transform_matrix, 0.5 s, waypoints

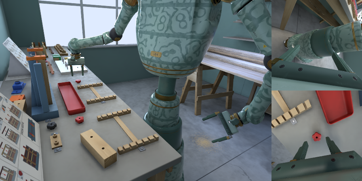R 178 -637 869, 0 0 -100, 85 -53 0, 61. L -7 276 739, 30 -72 -62, -45 -68 58, 110. Base. Camera 814 428 1258, -72 -58 -39, -64 77 4
right matrix: 0.530 0.848 -0.001 0.178 0.848 -0.530 -0.004 -0.637 -0.004 0.002 -1.000 0.869; gripper: 0.061
left matrix: 0.841 -0.452 0.297 -0.007 -0.111 -0.681 -0.724 0.276 0.530 0.576 -0.622 0.739; gripper: 0.110
base: 0.000 0.000 0.000

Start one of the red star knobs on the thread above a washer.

right matrix: 0.597 0.803 -0.001 0.178 0.803 -0.597 -0.004 -0.637 -0.004 0.002 -1.000 0.852; gripper: 0.053
left matrix: 0.841 -0.452 0.297 -0.007 -0.110 -0.680 -0.725 0.276 0.529 0.577 -0.622 0.739
